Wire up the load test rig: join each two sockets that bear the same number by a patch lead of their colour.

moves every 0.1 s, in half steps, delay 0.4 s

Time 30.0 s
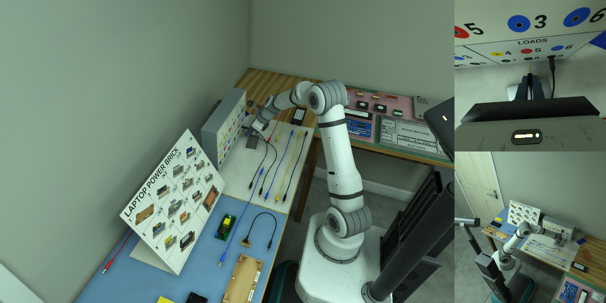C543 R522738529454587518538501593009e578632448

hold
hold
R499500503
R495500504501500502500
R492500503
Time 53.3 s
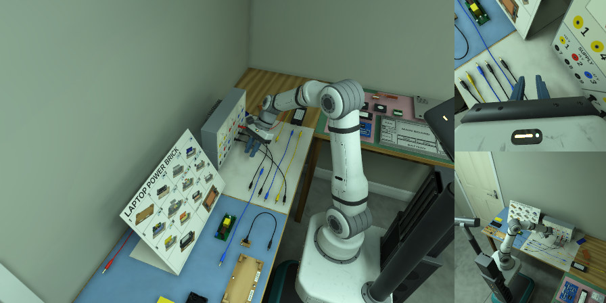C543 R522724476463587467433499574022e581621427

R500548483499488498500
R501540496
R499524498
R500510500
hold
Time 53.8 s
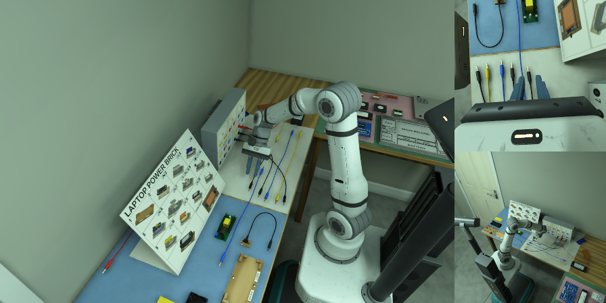C543 R523732454480587454408499538022e577621424

hold
hold
R499510496498496501494
R497520492498492501500
R496528495
R497526497
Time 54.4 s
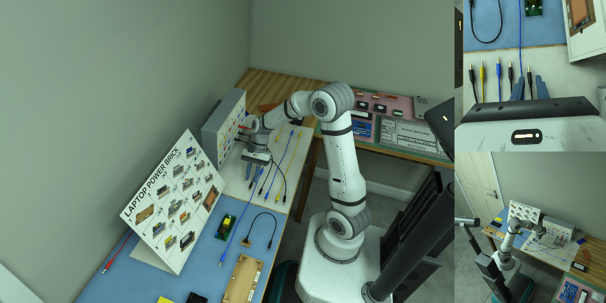C543 R523738454482587454407500536022e574622427

R499520498501498502500
R500512500500498500483
R500504500500500500500
hold
hold
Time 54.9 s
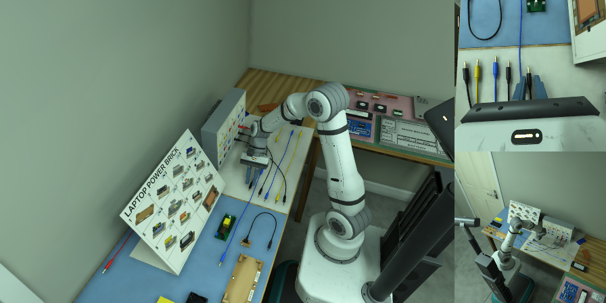C543 R523743453483586453406500533016e571624429

R500498500
R500486500
R501466502
R499442504500508500500
R500424511500518500500
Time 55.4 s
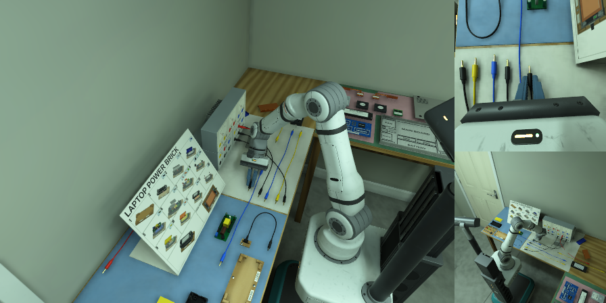C543 R523744453483586452405500532009e571625430

R498418524500536500500
R496424537500554500500
R496438548500564500500
R497450552500566500500
R497466556498566501500
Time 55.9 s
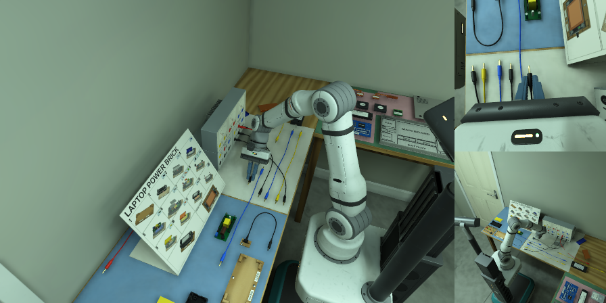C543 R523733454480586454408500538009e576621424

R496478561500566500500
R498488565500566500500
R498492565500566500500
R498496566500568500500
R499500568502566499500
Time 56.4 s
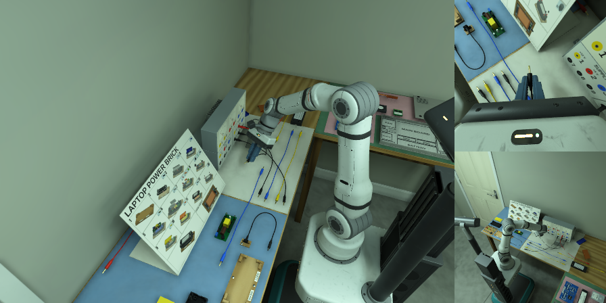C543 R522717466459586471442500582009e586616416

R500512570502566499500
R498528571500562500500
R487546560500548500500
R480556543500532500500
R472560529500516500500
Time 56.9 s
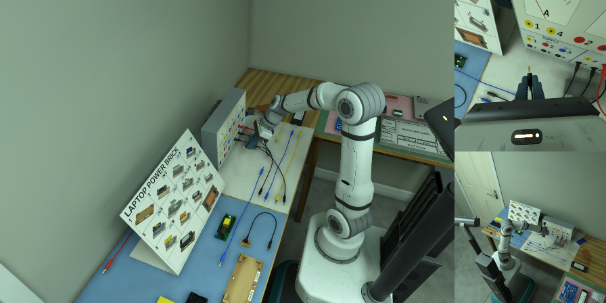C543 R521716484450586500500500600009e588616414

R471560519
R469556513
R472550512
R478532510
R483514506
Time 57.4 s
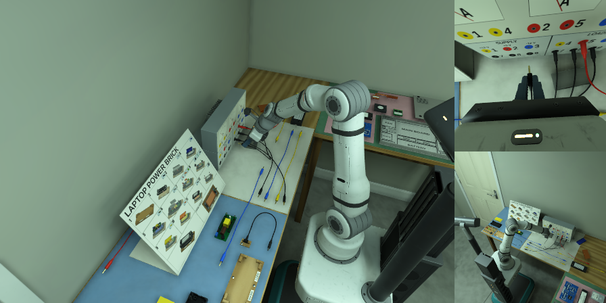C543 R517728498453587518537501593009e582619424

R490502501
R498500501500502500500
hold
hold
R500500500
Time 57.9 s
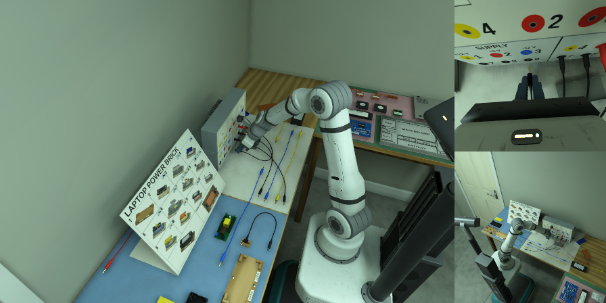C543 R511738501453587518537501593009e575624432

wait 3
R498500501
R494500502
R492500503
R491500503
R489500504
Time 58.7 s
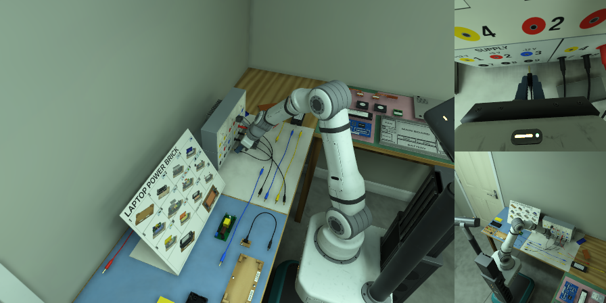C543 R510738501453587519538501592009e574625432

R489500504
R491500503
R491500503
R491500503
R494500502500502500500
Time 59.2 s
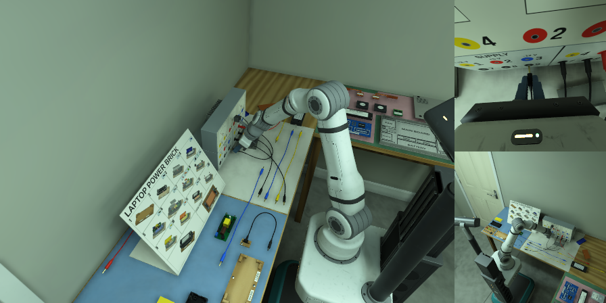C543 R508739502453587519538501592009e573625433

hold
hold
R491500503
R482500509
R476500511
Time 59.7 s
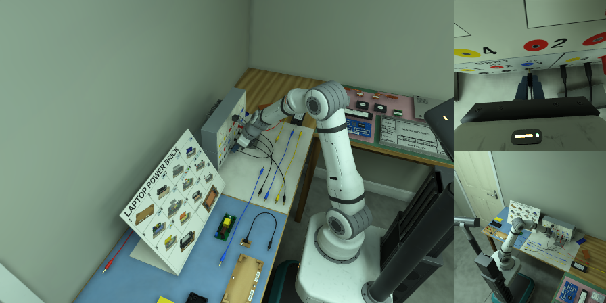C543 R506738502454587519539501592009e572626433

R476500511
R482500509503500501500
hold
R491500503
R496500501
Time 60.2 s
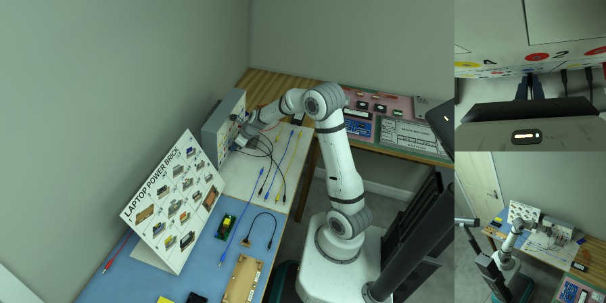C543 R504738503454587519539501592009e571627434

hold
R498500501
hold
hold
R496500501500500500511
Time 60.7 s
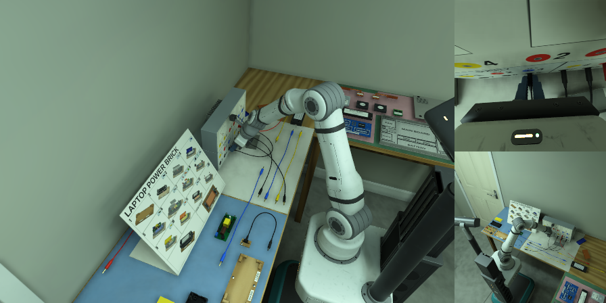C543 R504738503454587519539500592009e571627434

hold
hold
hold
hold
hold
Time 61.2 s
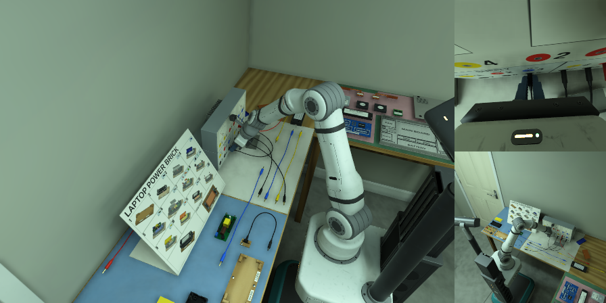C543 R504738503454587519539500592009e571627434

R506492498
R513478495
R526454489
R538430482500498500500
R547426466500484500500
R548444444500462500500
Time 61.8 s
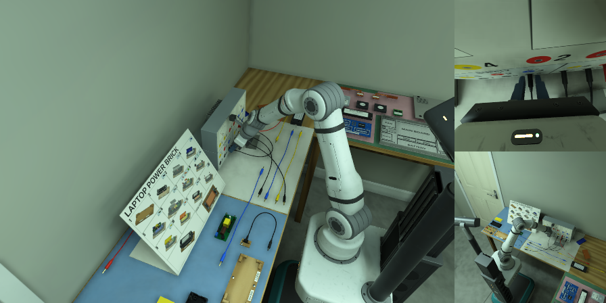C543 R504738503454587519539500592020e571626434

R542472428500446500500
R535494419500436500500
R532506418499430498500
R530510419497428499500
R530510419497428499500
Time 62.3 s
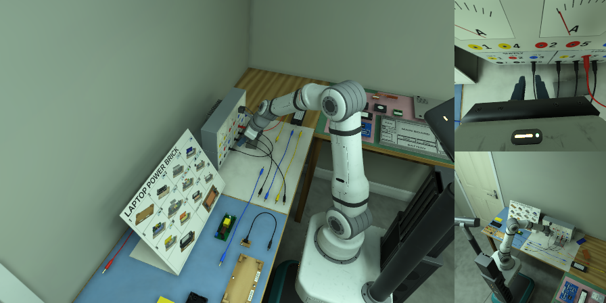C543 R514723496452586514527500596020e582619422

R532510418500428500500
R532510418500430500500
R533510420499430498500
R532510423499430498500
R531512427500434500500
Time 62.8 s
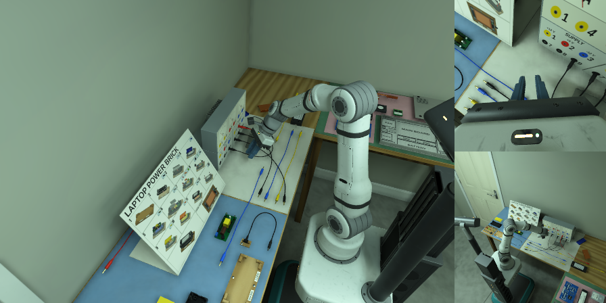C543 R523723475453587483466500594020e586617418

R528524437498446501500
R519542457500462500500
R511552477499478498500
R505548492499490498500
R501534497
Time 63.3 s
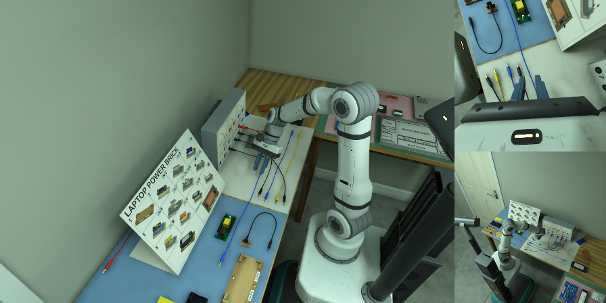C543 R532727452474587458414499550020e585617416

R500516500
hold
hold
hold
hold
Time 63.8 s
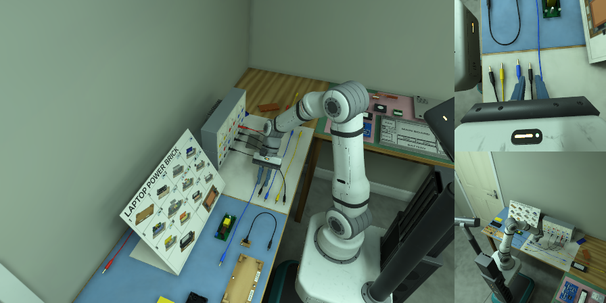C543 R534737447482587454407500537020e581619421

R493504488500502500500
R489512476498504501500
R491526480
R497534492
R498528501
R500514500500500500480
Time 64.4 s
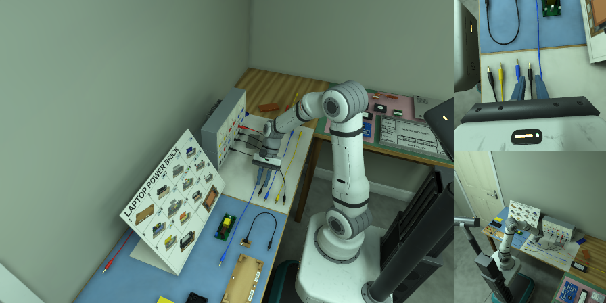C543 R534738447481587454407500538020e580619421

hold
hold
hold
hold
hold
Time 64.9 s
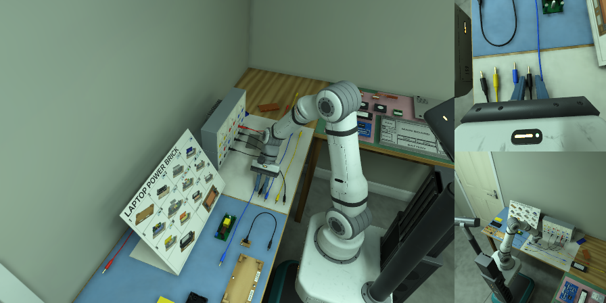C543 R533744444480586454408500539020e578620424

R501500497
R502486499
R500464500500502500500
R498436507500510500500
R495416515500522500500
R487412528500542500500
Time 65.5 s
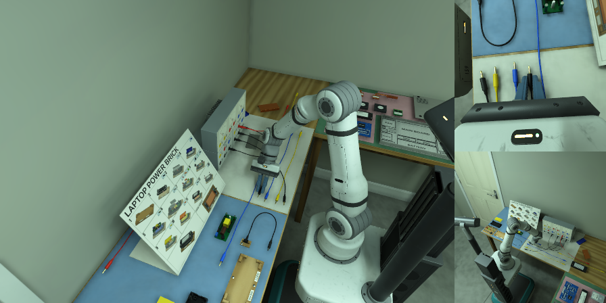C543 R533744444480586454408500539009e578620424

R481422541500560500500
R476438551500568500500
R474454558500572500500
R474472563501572502500
R473484567501572502500
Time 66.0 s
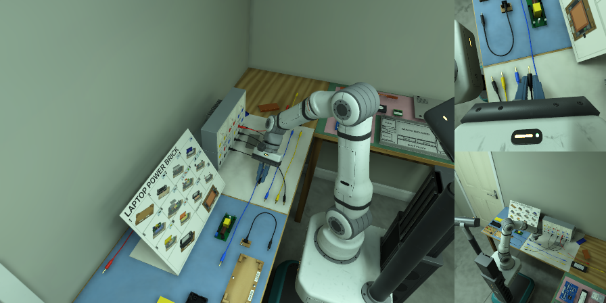C543 R531727447473587458416500554009e586616413

R474490569500572500500
R472494570500572500500
R473504571500570500500
R473520573500568500500
R470540564500556500500
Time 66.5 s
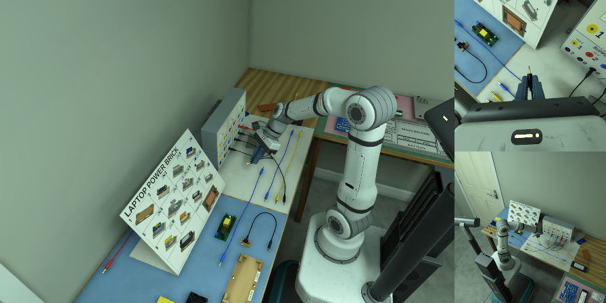C543 R524716463453586483466500594009e592614406

R466554553502542499500
R464562536502524499500
R466564525500510500500
R467562516501504502500
R469556513
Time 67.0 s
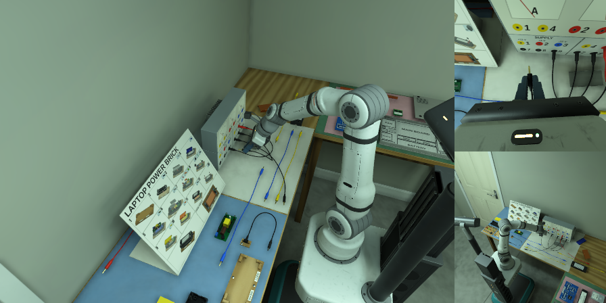C543 R517720481452587513527501596009e587615411

R474536509
R481518507
hold
R498500501
hold
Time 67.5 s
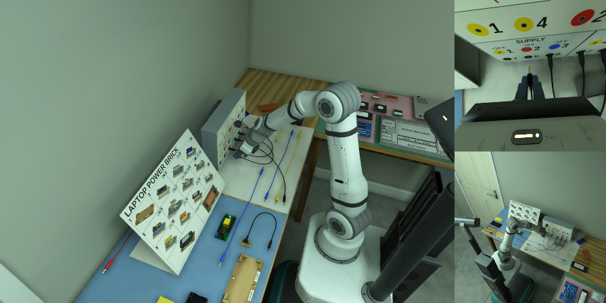C543 R508736488453586519538500592009e576621424

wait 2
R498498501
R495498504499502498500
R491498505
R491498503
R491500503
